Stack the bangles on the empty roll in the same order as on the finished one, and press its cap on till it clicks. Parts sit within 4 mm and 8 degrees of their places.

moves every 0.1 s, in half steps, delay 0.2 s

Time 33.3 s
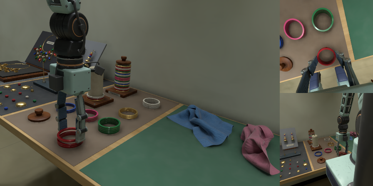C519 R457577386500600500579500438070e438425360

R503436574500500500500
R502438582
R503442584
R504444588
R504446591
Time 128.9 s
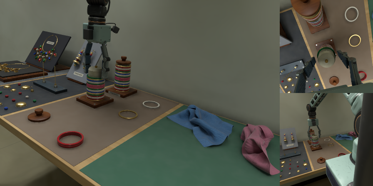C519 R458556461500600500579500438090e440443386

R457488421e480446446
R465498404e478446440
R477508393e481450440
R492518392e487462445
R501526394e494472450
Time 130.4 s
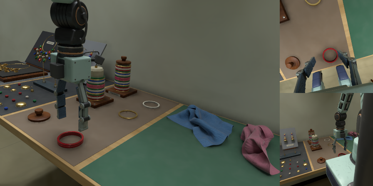C519 R456573389500600500579500438090e438423354

R501506492
hold
R500500500
hold
hold
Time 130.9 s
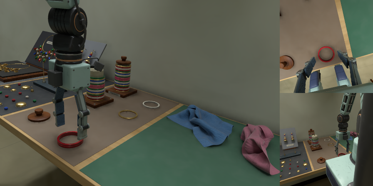C519 R457575385500600500579500439090e440424354

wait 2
R500508500
R500518500
R501524502
R501522502
R500516500
R498510501
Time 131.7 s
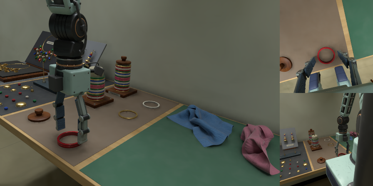C519 R457579385500600500579500438090e441426357

hold
hold
hold
R500500500500500500478
hold
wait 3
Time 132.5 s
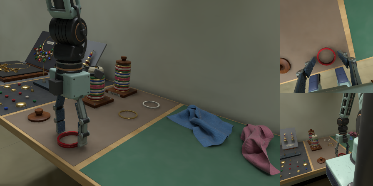C519 R457581385500600500579500439090e442428359

hold
hold
hold
R500494500
R500484503500500500496
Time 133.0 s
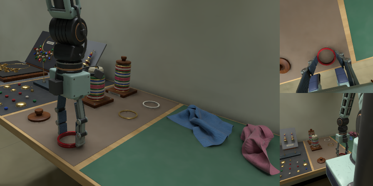C519 R457581385500600500579500439070e442428359

R500468516
R501452536
R502440558
R501436572e481486487
R502436582
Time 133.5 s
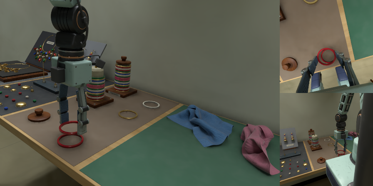C519 R457573391501600500579499439070e439424356

R503440584
R503442590
R503444590
R503446590
R503450592
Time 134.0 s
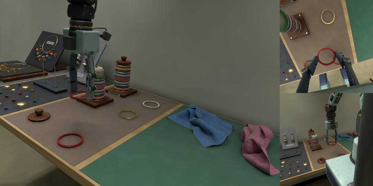C519 R458556413500600499579499439070e434422356

R504454594
R504460597
R505466601
R505474601
R504484594
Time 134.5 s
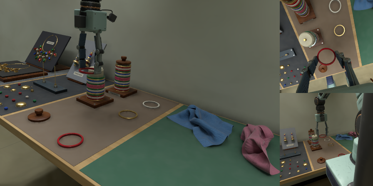C519 R458543439500600499579499439070e435426366

R502498582
R503506563
R503510537
R501508517
R501504507
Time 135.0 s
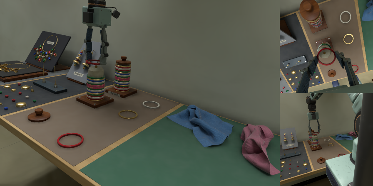C519 R459542460500600499579499438070e438437381

hold
R500500503
hold
hold
hold
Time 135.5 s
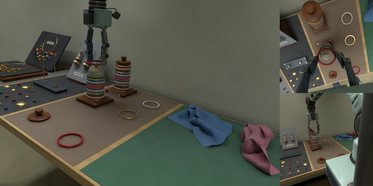C519 R459543462500600499579500438070e438439383

hold
R500512500
R500522500
R500532503
R500534500
R500536500e514514504
R502534499e514514504
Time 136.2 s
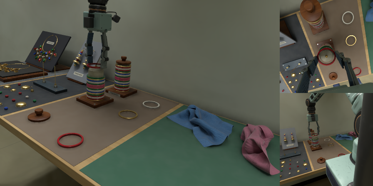C519 R459547462500600499579500439070e439440384

R501528502
R500518500
R500506500
hold
hold
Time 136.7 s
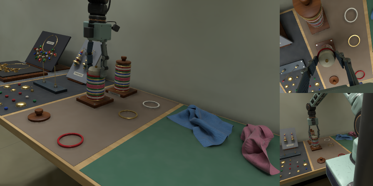C519 R459555462500600499579500438070e441444386

R500500500500500500519
hold
hold
hold
hold
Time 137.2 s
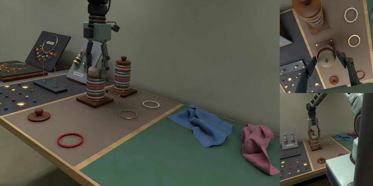C519 R459555462500600499579500438086e441444386

hold
R504496505
R508490512
R515482521
R523474530502500499500
R537476531
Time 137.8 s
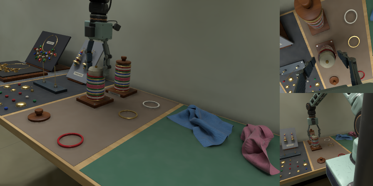C519 R460553464500600499579500438089e441444386

R554490523503500497500
R569512510504500499500
R584526500506500498500
R591538493506500495500
R593546489506500495500
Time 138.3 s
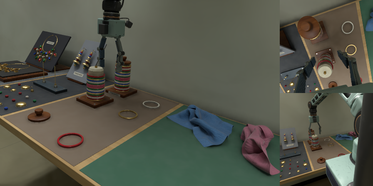C519 R474551469501600502579500438089e445450389

R591548486508500494500
R589550484508500494500
R586552484508500494500
R586554484506500495500
R579550485505500496500
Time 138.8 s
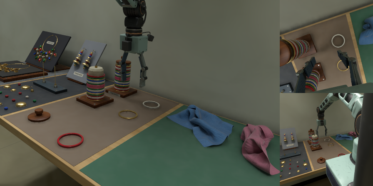C519 R498564466506600508579500439089e455461388

R566544488
R549534493503500497500
R529520497
R514510498
R506504500
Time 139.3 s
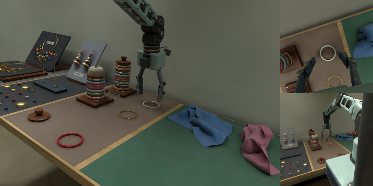C519 R516576463508599511579501439089e462476387

hold
R501500502
hold
hold
hold
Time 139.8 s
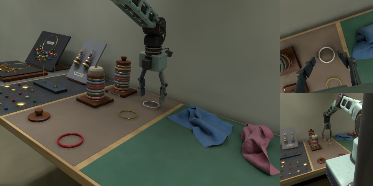C519 R518577463508599511579500439089e463478388

hold
R500510500
R500520500
R500528500
R501526502
R500520500
R500512500
